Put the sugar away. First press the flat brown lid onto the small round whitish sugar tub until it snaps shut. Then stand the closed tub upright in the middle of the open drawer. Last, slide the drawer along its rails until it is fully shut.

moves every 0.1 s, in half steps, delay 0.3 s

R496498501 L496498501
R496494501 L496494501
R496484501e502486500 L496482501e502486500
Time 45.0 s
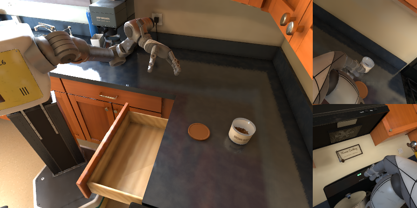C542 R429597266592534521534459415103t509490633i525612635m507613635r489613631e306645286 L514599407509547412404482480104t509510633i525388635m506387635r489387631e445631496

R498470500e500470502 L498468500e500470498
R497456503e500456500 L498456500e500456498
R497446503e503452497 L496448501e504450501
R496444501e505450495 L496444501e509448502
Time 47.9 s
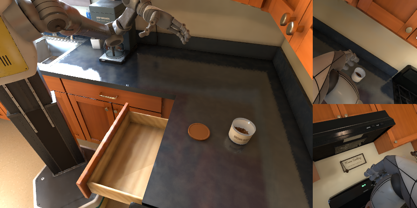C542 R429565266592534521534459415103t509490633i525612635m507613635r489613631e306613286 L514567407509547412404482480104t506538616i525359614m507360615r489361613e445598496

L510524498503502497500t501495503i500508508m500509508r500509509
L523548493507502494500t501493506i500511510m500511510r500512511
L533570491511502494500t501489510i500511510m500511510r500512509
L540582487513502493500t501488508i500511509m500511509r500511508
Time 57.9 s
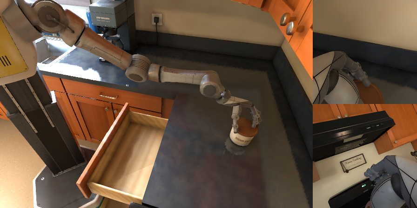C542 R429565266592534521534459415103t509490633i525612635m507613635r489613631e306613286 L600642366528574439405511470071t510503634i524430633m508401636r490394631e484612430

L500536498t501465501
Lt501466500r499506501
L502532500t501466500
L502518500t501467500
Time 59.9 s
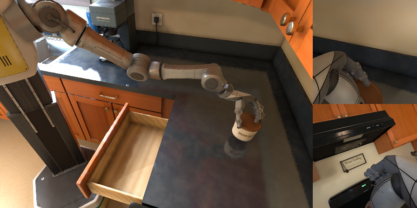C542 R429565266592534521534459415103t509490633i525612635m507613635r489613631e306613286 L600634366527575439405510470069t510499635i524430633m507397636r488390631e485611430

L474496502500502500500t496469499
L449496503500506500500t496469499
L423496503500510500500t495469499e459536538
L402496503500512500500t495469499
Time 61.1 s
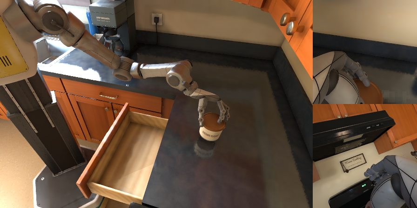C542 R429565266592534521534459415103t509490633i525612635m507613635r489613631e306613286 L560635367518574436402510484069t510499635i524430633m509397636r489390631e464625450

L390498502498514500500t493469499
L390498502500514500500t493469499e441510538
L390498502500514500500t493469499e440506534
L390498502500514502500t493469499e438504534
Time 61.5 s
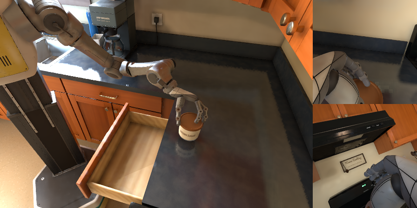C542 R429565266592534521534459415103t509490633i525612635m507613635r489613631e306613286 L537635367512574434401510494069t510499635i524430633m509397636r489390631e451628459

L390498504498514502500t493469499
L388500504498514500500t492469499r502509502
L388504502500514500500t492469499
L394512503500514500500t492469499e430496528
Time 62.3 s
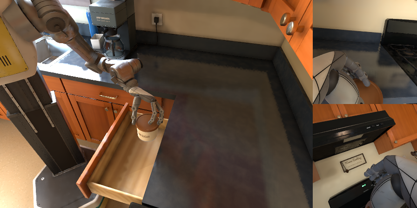C542 R429565266592534521534459415103t509490633i525612635m507613635r489613631e306613286 L492637368500574433401511512069t510499635i524430633m509398636r489390631e422629474

L504608501t491469499
L506604501t491469499
L506598501t491469499e508508490
L504588501t491469498e512508487
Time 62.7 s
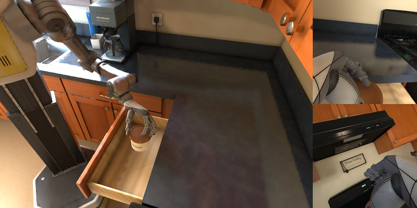C542 R429565266592534521534459415103t509490633i525612635m507613635r489613631e306613285 L487657367497574433402510515069t510499635i524430633m509397636r489390631e412628476

L502566500t491469498e512506489
L500546500t491469498e510504492
L498532502t490469499e507504494
L498524502t490469499e505504495
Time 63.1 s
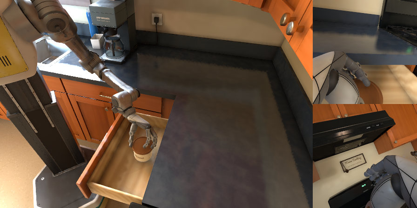C542 R429565266592534521534459415103t509490633i525612635m507613635r489613631e306613285 L488678367497574433402510515069t510499635i524430633m509398636r489390631e414629475

L498512500t490469499
Lt490469499
Lt490469499m499523497
L498502502t490469499
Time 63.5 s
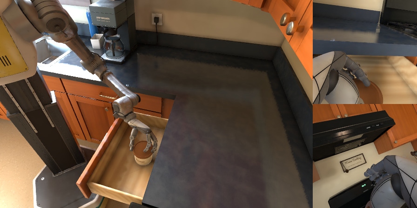C542 R429565266592534521534459415103t509490633i525612635m507613635r489613631e306613286 L489684367497574432402510515069t510499635i524430633m509398636r489390631e416630474

Lt493477500m499516499r501506501
L498498502t497492501m499506500r500502500
Lt500501500m499500500r499500500
Li500499500m500499500r500499500
L498494500i500498500m500498500
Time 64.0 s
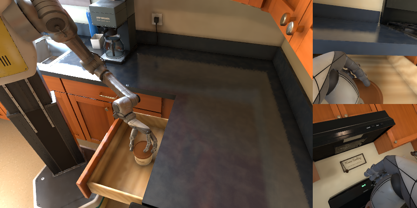C542 R429565266592534521534459415103t509490633i525612635m507613635r489613631e306613286 L488685367498574433402511515069t510499635i524430633m510398636r490390631e415630474

L495474503t500500501m500498500r500499500
L489450505t500502500i500496500m500496500r500497500
L477424505t499508498i500489501m499493500r500494498
L464412504498502500500t498512495i501481502m498490498r500492496
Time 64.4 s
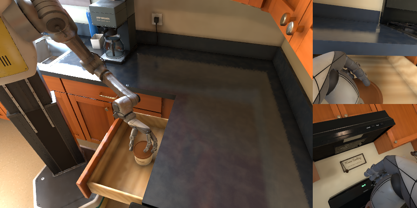C542 R429565266592534521534459415103t509490633i525612635m507613635r489613631e306613285 L488684367497574433402510515072t510501635i524429633m510396636r489388631e415630474

L434430500498506502500t498516493i501477502m498489496r499492495
L410458493499508504500t498515493i500479501m498489495r499492495
L395480490497510505500t499508496i500483501m499494497r499494496
L389492490497510505500i500483498m499498499r500497498e430484509
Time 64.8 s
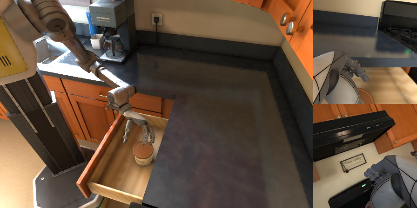C542 R429565266592534521534459415103t509490633i525612635m507613635r489613631e306613286 L483668368497574433402510516093t509510632i524414635m508388635r489381628e409629476

L387498490497510505500t500499500i500487497m500501501r500500501e430482507
L389498490497510505500t500498500m500502501r500502502e437478510
L391498489497512507500t500497502i500496499m500503502r500503502e445474512
L391500489497512507500t500497502r500503501
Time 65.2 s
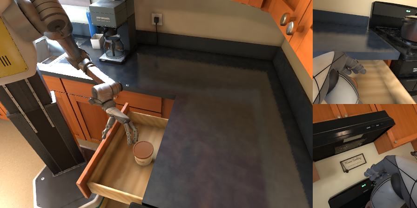C542 R429565266592534521534459415103t509490633i525612635m507613635r489613631e306613285 L460665366490573432403507522104t508521627i525390635m507380631r488374624e395626479

L389500490497512507500t500497502r500503501
L389500490497512507500t500497501r500503502
L389502490497512507500t500497502r500503502
L396510492499510504500r500503502
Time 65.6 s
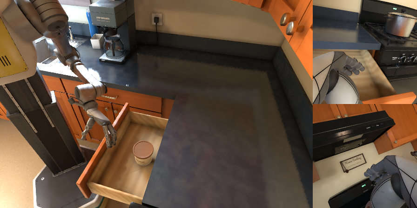C542 R429565266592534521534459415103t509490633i525612635m507613635r489613631e306613285 L437664363483571432404504528104t508518629i525383633m507383633r489378626e381620480

L419542493499508504500r500503502
L448576497499506504500
L475596499t500499500
L494596501
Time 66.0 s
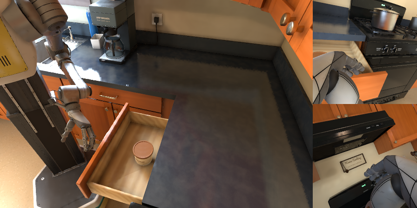C542 R429565266592534521534459415103t509490633i525612635m507613635r489613631e306613285 L415666361476570433406501535104t508515631i525384633m507383633r489381628e370613482

L501576504
L501550504
L498524502
hold
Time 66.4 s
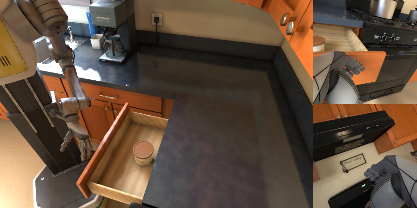C542 R429565266592534521534459415103t509490633i525612635m507613635r489613631e306613285 L410685360474569433407500537104t508514631i525384633m507383633r489383629e375617480

hold
hold
hold
L500500502
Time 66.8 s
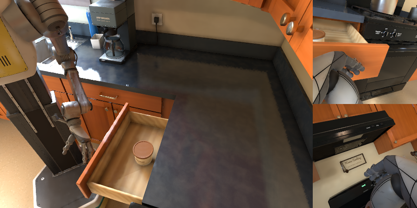C542 R429565266592534521534459415103t509490633i525612635m507613635r489613631e306613285 L410690360474569433407500537104t508514631i525384633m507383633r489383629e378620480

L510500500e503506495
L529500494e517514492
L546500488e530520489
L558500485e540524487
L572500482e550528485
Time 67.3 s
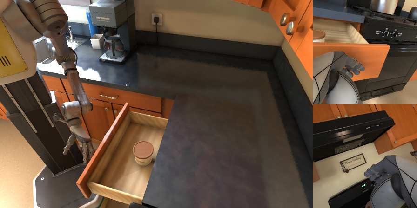C542 R429565266592534521534459415103t509490633i525612635m507613635r489613631e306613285 L411690360473569433407500537104t508514631i525384633m507383633r489383629e378620479

L589500476e568534481
L598498472m499496499e579534477
L602498471m499496498e585532475
L602498471m499496498e589528474
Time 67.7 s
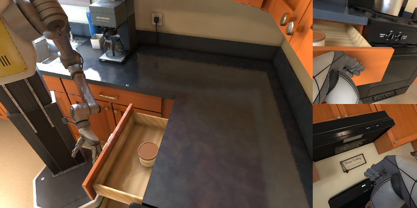C542 R429565266592534521534459415103t509490633i525612635m507613635r489613631e306613285 L424690356474569433407500537104t508514631i525384633m507386634r489383629e386625477

L603498473m499496498e591524474
L601498474e592518472
L601498474m499496499e594512471
L601498474m499496499e597506468
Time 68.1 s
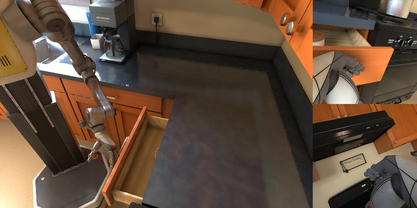C542 R429565266592534521534459415103t509490633i525612635m507613635r489613631e306613285 L445690350473569433407500537104t508514631i525384633m507385634r489383629e403631472

L603498473e599500468
L593498475e592496470
L578498481m499496499e578494473
L560498485m500497499e561492478
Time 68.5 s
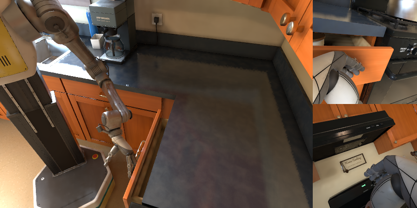C542 R429565266592534521534459415103t509490633i525612635m507613635r489613631e306613285 L465690344473569433407500537104t508514631i525384633m506384633r489383629e422634466

L543498489e545492482
L533498493e536494486
L531498493e534494486
L531498493m500498499e534492486
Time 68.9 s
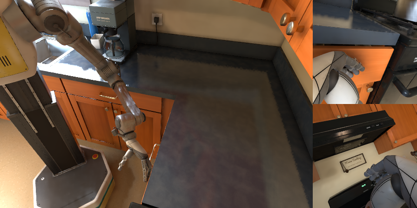C542 R429565266592534521534459415103t509490633i525612635m507613635r489613631e306613286 L481690339473569433407500537104t508514631i525384633m506382633r489383629e439632461

L529498494e534490486
L520500496m500502500e524494489
L513498495e518496490
Lm498494498e521494493
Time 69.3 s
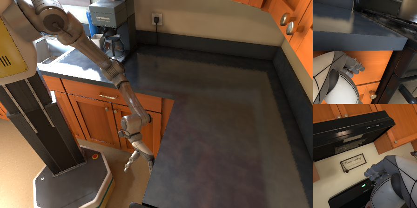C542 R429565266592534521534459415103t509490633i525612635m507613635r489613631e306613285 L487690338473569433407500537104t508514631i525384633m507383633r489383629e447631458

Lm498491498
R504500501 Lm498489497
L500496500m498489496
L484492503m498488496
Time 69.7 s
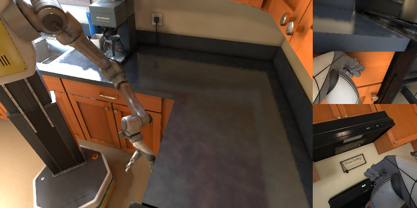C542 R428565266592533521534459415103t509490633i525612635m507613635r489613631e306613286 L488690338476570433406502535104t508514631i525384633m507390635r489383629e447631457

L464486512m498489496
L439482522m499493497
L426482525m500502501
R493496504 L427482524m501506502
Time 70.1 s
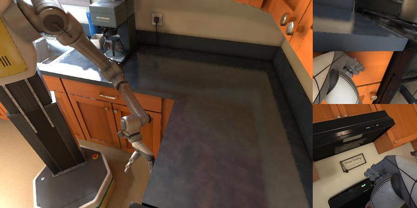C542 R430565266592534521534460415103t509490633i525612635m507613635r489613631e306613285 L487690338475570433407501536104t508514631i525384633m506380632r489383629e445632458

L441486519
L458490513m501504501e457502511
L475494508e475502506
Le492500502
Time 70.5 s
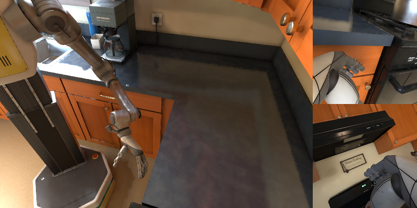C542 R429565267592534521534459415103t509490633i525612635m507613635r489613631e306613286 L473686343474570433407500536104t508514631i525384633m506381632r489383629e432633464

R497498503
hold
hold
L498498500
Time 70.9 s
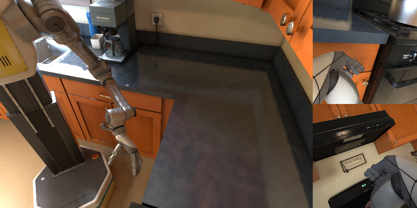C542 R430565266592534521534459415103t509490633i525612635m507613635r489613631e306613286 L468685344474570433407500537104t508514631i525384633m506383633r489383629e426633466

hold
hold
hold
hold
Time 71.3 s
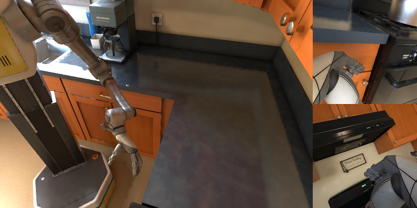C542 R429565266592534521534459415103t509490633i525612635m507613635r489613631e306613286 L468685344474569433407500537104t508514631i525384633m506383633r489383629e426633466

hold
hold
hold
hold
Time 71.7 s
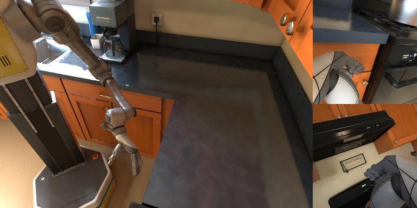C542 R429565266592534521534459415103t509490633i525612635m507613635r489613631e306613286 L468685344474569433407500537104t508514631i525384633m506383633r489383629e426633466

done
